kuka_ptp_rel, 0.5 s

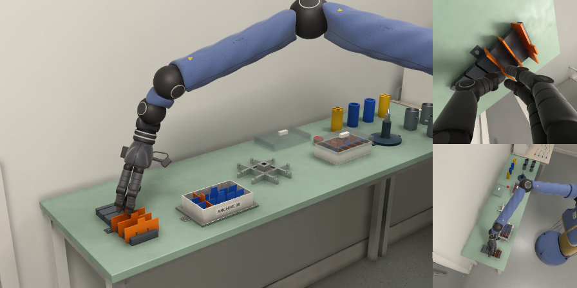R joints 103 6 -121 70 -40 26 52, 945 184 67, 7 40 -91, -43 84 34, 0, tips 0 -11 177, 15 10 178, -15 9 178. Torso joints 638. Base. Camera 29 1232 794, 48 -79 -37, -86 -52 -1

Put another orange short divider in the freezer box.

PTP_REL {A1 0.56, A2 0.11, A3 0.31, A4 0.12, A5 -0.47, A6 0.36, A7 0.04}
GRIP(0.5)
SET_thumb({thumb_x 0.0, thumb_y 7.7, thumb_z -3.1})
SET_index({index_x 0.0, index_y -6.0, index_z -1.9})
SET_middle({middle_x 0.0, middle_y -6.1, middle_z -1.9})
